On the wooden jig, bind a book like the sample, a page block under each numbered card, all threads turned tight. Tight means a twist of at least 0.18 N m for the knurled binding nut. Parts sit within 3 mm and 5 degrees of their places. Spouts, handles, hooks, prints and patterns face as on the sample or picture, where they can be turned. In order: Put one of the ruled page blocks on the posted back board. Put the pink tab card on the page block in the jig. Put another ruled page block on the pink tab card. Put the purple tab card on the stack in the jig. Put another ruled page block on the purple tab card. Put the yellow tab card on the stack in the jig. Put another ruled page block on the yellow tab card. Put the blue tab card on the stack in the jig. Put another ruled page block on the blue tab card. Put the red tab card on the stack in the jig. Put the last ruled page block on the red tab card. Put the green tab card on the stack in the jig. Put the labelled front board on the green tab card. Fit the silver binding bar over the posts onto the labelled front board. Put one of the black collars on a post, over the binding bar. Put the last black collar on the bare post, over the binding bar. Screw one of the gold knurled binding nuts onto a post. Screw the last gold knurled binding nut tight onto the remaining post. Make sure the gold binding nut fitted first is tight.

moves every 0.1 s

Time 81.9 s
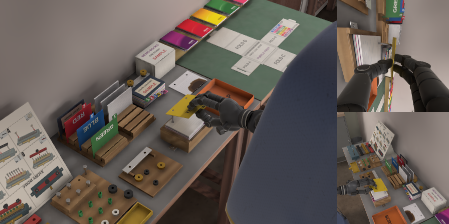C542 R520774559421526556478403514000t500491676i515509677m485508678e683728558

R500508499
R500506498
R500503498
hold
hold
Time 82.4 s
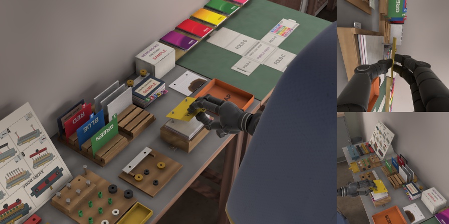C542 R520776559421526556478403514000t500491676i515509677m485508678e683729557

R499501499
R499504499500500499500
R499508499499500498500
R499510499498500497500t500520490i500484493m500483492e498496505
R499508499498500497500t500507497i500494498m500494498
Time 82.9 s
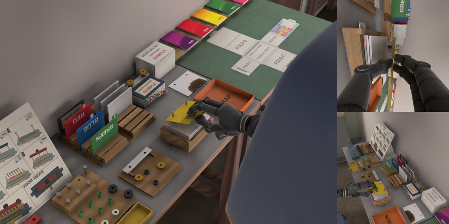C542 R520780559422529556476404516000t500491676i515509677m485508678e682730558

R499505499t500499500i500501500m500501500
Rt500498500i500502500m500502500
R500501498500500499500t500497500i500503500m500503500
R499499499t500497500i500504500m500504500
R499499499t500494500i500505500m500506500
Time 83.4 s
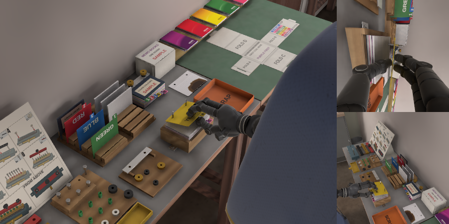C542 R520781559423531556474405517004t500486676i515513678m485513678e682729558

Rt500496500
Rm500503500
hold
R500499498
hold
hold
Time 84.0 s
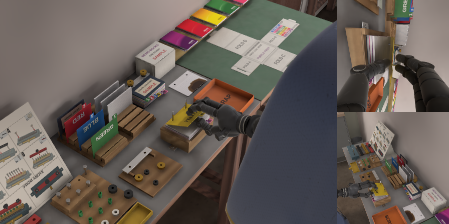C542 R520782559423531556474405517011t500483676i515516678m485517678e682729558

Rt500499500
hold
R501499498
R503499496
R508500493
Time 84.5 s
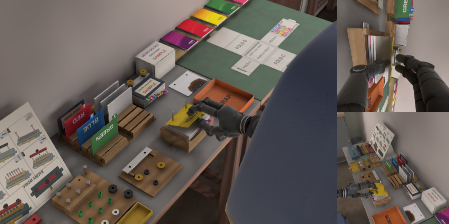C542 R521782558423531556474405517012t500482676i515516678m485517678e682729558

R513501489
R517501486
R520501484
R521501483e515495494
R520499484
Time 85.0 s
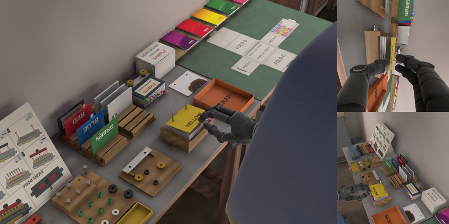C542 R531783551423531555474405517012t500482676i515516678m485517678e688729554

R515496488502498499500
R510490492504494498500
R506482496507488495500
R502473499511481492500
R496469503513476490500
